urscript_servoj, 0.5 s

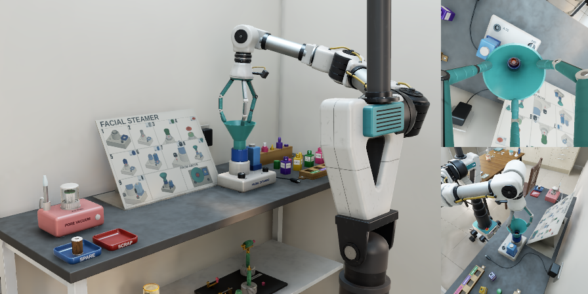R joints 111 36 -90 60 -82 102 115, 671 -217 239, 5 4 -100, 0 100 4, 90, tips 0 -52 200, 46 24 200, -43 26 201. Torso joints 303. Camera -629 1039 533, 73 -65 -21, -67 -74 0
servoj([1.9332, 0.6202, -1.5707, 1.0415, -1.4385, 1.7750, 2.0086])
rq_move(124)
set_thumb([0.000, -0.052, 0.200])
set_index([0.046, 0.024, 0.200])
set_middle([-0.043, 0.026, 0.201])
set_torso([0.303])

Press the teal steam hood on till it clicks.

servoj([1.9697, 0.6066, -1.5728, 1.0086, -1.4327, 1.8345, 2.0004])
rq_move(79)
set_thumb([0.000, -0.066, 0.199])
set_index([0.062, 0.041, 0.198])
set_middle([-0.051, 0.031, 0.200])
